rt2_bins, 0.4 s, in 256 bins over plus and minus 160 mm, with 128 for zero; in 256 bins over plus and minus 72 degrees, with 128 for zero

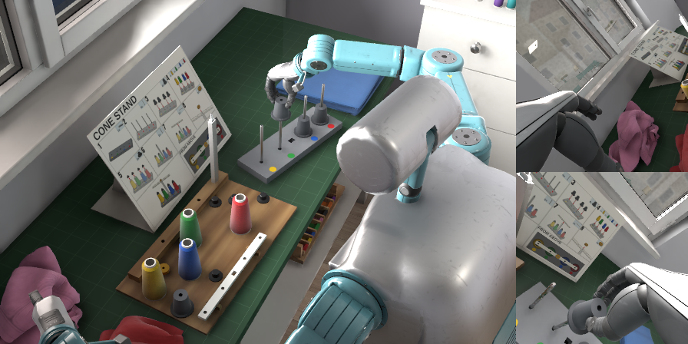R 627 -396 921, 2 -5 -100, 100 -9 2, 24, tips 15 26 124, 24 66 125, 6 64 125. L 515 459 996, 34 -14 -93, -88 31 -36, 96, tips 15 12 123, 21 -106 124, 4 -106 125. Base. Camera -173 812 2034, 43 -59 -69, -81 -59 0

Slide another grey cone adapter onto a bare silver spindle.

0 128 128 100 128 128 128 229 128 128 128 128 128 128 128 128 128 128 128 128 128 128 128 0 128 128 128 128 128 128 128 128 128 128 128 128
